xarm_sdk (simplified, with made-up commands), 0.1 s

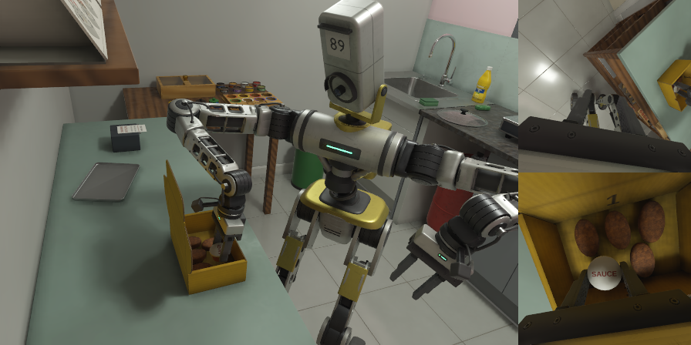R 402 -187 50, 14 -11 -98, -60 -80 0, 52. L 389 270 185, 13 -38 -92, -3 -93 38, 44. Base. Camera 1043 261 742, -76 -41 -49, -51 86 7
right.set_servo_cartesian([401.5, -186.7, 50.2, 179.7, -10.2, -36.9])
right.set_gripper_position(399)
left.set_servo_cartesian([388.8, 270.2, 185.3, 157.7, -7.7, 1.2])
left.set_gripper_position(341)
base.move(0.0, 0.0, 0.0)

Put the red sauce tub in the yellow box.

right.set_servo_cartesian([403.9, -186.4, 30.3, 179.9, -10.2, -36.9])
right.set_gripper_position(378)
left.set_servo_cartesian([388.8, 270.4, 185.5, 157.7, -7.8, 1.2])
